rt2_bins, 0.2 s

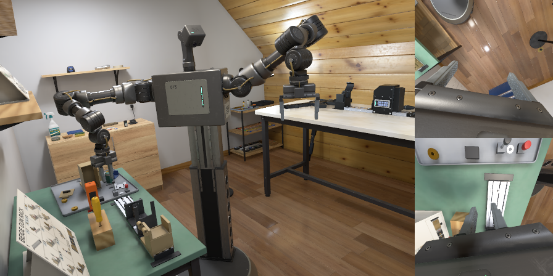R 365 -365 1018, 1 0 -100, -88 47 0, 31. L 353 513 1282, 0 0 -100, 0 100 0, 110. Base. Camera 1465 471 1527, -92 -27 -27, -25 96 -9

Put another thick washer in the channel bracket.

0 107 97 133 128 128 137 184 128 128 128 128 128 128 0 128 128 128
